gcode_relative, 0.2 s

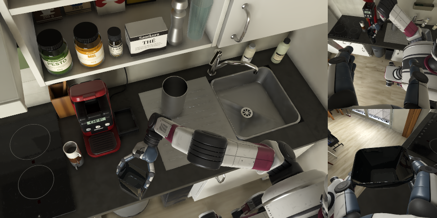R 537 -388 176, 60 53 -60, 66 -75 0, 101, tips 0 -59 147, 23 58 147, 0 60 149, -23 58 147. L 298 75 608, 15 -75 -64, -99 -14 -7, 126, tips 0 76 145, 23 -74 147, 0 -74 147, -23 -74 147. Camera 609 -45 1322, -21 -45 -87, -94 33 6

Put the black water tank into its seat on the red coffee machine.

T1 G91 G1 X0.0 Y0.0 Z0.0 A0.0 B0.0 C0.0 S85.8
